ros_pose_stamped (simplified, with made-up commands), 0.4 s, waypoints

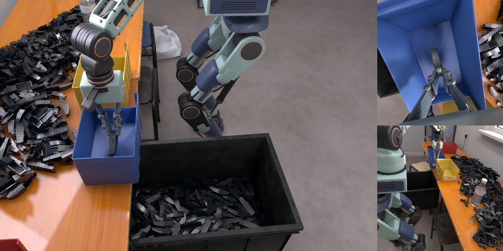R 401 560 769, 0 0 -100, 100 0 0, 13. Camera 241 1172 1431, -6 -68 -73, -100 7 2
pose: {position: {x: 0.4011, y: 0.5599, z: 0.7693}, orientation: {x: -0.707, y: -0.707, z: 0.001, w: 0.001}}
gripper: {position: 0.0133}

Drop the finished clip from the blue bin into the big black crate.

pose: {position: {x: 0.3718, y: 0.5540, z: 0.8630}, orientation: {x: -0.707, y: -0.707, z: 0.001, w: 0.001}}
gripper: {position: 0.0000}
